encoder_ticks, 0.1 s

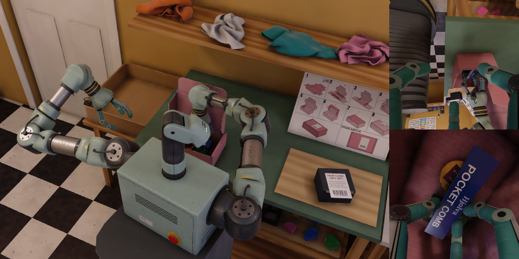R joints 97 -17 -105 66 131 -93 100, 454 186 48, 0 0 -100, 99 15 -1, 34, tips 0 -31 147, 16 15 144, -17 15 143. L joints 129 110 -101 116 161 -119 -79, 273 441 177, 23 -54 -81, 76 62 -20, 82, tips 0 49 147, 42 -24 147, -43 -25 147. Torso joints 237. Base. Camera -558 -426 1237, 61 38 -69, 54 -84 2
3155,1853,857,2797,3543,992,3185,34,0,-31,147,16,15,144,-17,15,143,3510,3297,898,3373,3881,691,1147,82,0,49,147,42,-24,147,-43,-25,147,237,0,0,2048

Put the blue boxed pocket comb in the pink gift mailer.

3143,1853,852,2798,3529,1000,3183,19,0,-15,141,13,6,141,-13,7,141,3510,3297,898,3372,3881,691,1147,82,0,49,147,43,-24,146,-43,-25,147,237,0,0,2048
